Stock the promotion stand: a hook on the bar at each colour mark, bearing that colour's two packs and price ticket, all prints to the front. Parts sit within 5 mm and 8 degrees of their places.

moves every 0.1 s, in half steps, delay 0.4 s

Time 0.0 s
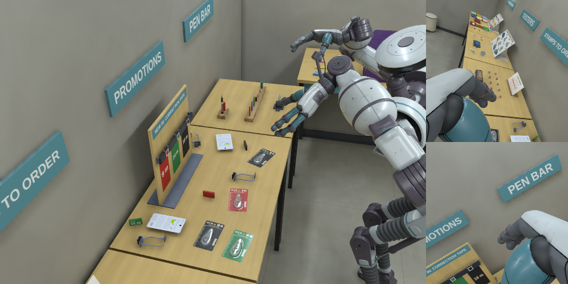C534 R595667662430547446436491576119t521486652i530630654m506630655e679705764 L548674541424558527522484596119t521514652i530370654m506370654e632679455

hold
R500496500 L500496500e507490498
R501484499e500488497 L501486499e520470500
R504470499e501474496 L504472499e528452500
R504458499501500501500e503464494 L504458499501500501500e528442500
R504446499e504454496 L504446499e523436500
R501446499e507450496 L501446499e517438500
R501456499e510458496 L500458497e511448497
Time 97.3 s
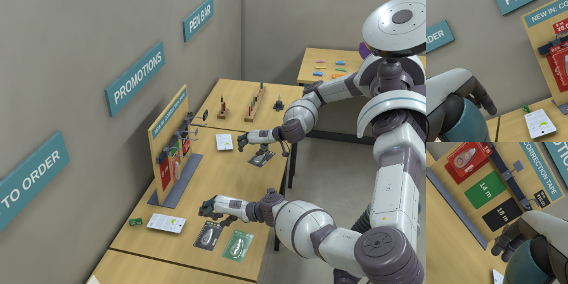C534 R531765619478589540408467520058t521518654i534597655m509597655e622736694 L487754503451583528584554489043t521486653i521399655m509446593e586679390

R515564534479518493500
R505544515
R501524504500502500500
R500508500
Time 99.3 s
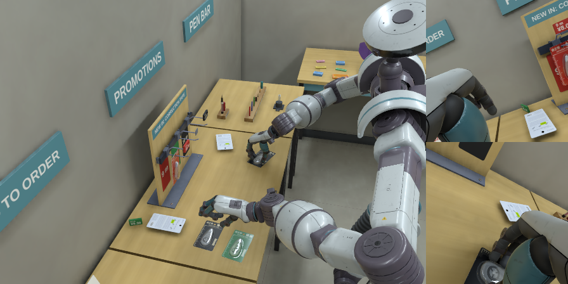C534 R541791639500600500421500562034t521529654i534583655m509584655e648736701 L487754503451583528584554489043t521486653i521399655m509446593e586679390

R501500501i500497499
R500478500501496501500i500496499m500495499
R497450500503488506500e500472517
R494426494509472508500e502456527
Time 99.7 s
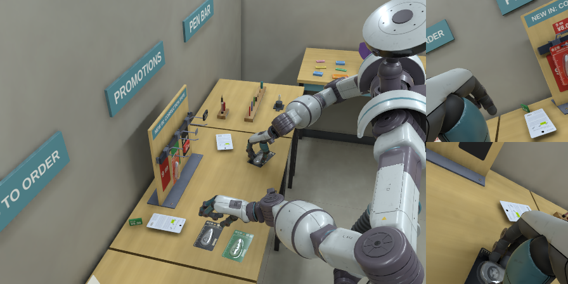C534 R541791639500600500421500562033t521530653i534582655m509583654e648736701 L487754503451583528584554489043t521486653i521399655m509446593e586679390

R491420489514456511500e505448530
R486422483520446511500e505448530
R480430481523440511500e505448527
R476438479526438511500e505452524
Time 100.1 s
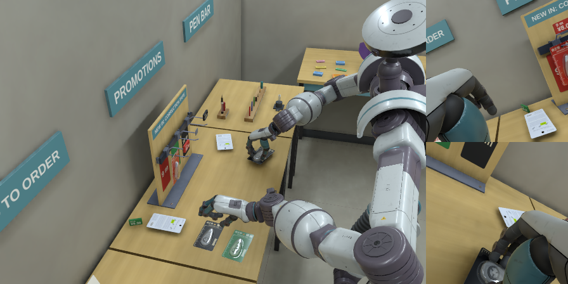C534 R541784639497600502418496557032t521531653i534582654m509583655e648734703 L486753503451583528584554489043t521486653i521399655m509446593e586679390

R476448479527438512500e503456520
R474454478530440512500e500462517
R471460478531442514500e497464514
R468464478533442515500
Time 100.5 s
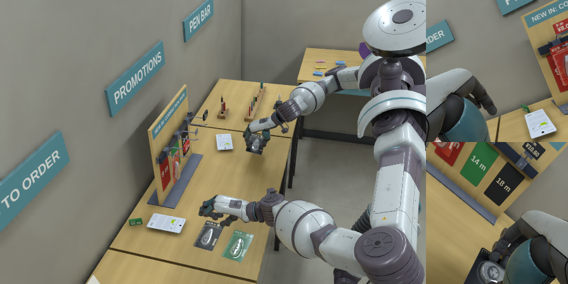C534 R537768636486598515403483519031t521531653i534582654m509583655e648723709 L487753503451583528584554489043t521486653i521399655m509446593e586679390

R467472479534444516500
R463474481536444518500
R460478481537446519500
R454484481540448522500
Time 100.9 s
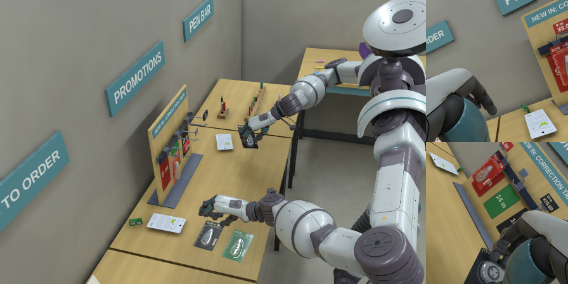C534 R531758632468591527407475472031t521531653i534582654m509583655e648715712 L487753503451583528584554489043t521486653i521399655m509446593e586679390

R447488483540450522500
R440494487540452525500
R436502491540454528500e469484501
R433514497537460528500
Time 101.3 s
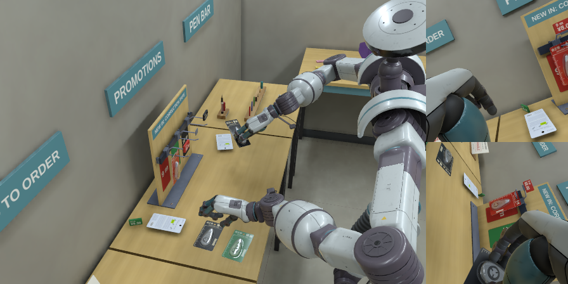C534 R522753628444576533430478432031t521531653i534582654m509583655e646710714 L487754503451583528584554489043t521486653i521399655m509446593e586679390

R435518504532470525500
R448518508519482518500
R465514508509492508500
R483508503
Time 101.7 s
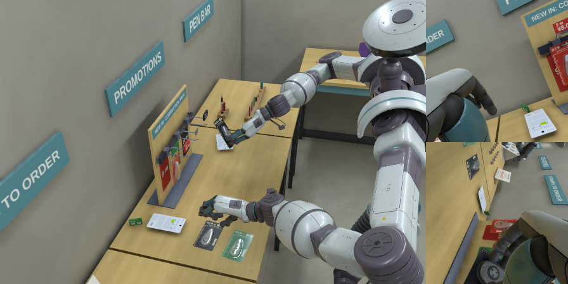C534 R508751625421553530460492409031t521531653i534582654m509583655e640707714 L487754503451583528584553489043t521486653i521399655m509446593e586679390

hold
hold
hold
R496506501500498503500t500509499m500495498
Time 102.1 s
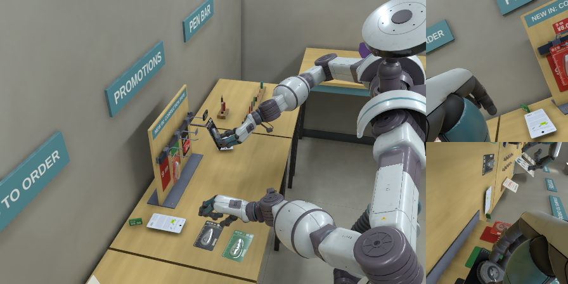C534 R498754626413541527471500404031t521531653i534582654m509583655e635709712 L486754503451583528584554489043t521486653i521399655m509446593e586679390

R493512502502498507500
R490514504
R489510506
R487504504
